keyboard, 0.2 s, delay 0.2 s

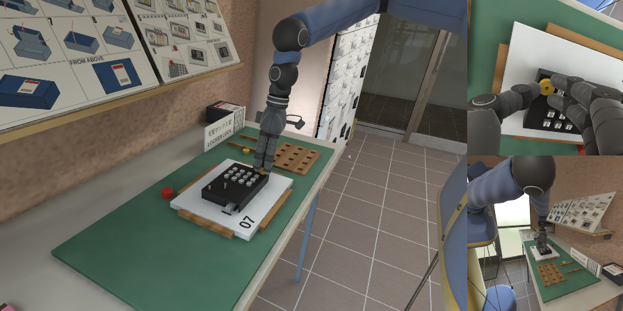R 114 437 786, -10 99 -12, -25 -14 -96, 11, tips 0 -18 176, 15 16 177, -15 14 176. Base. Camera 522, 3 46 89, 100 -6 0

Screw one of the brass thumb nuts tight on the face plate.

> k2 e20 l2 x11
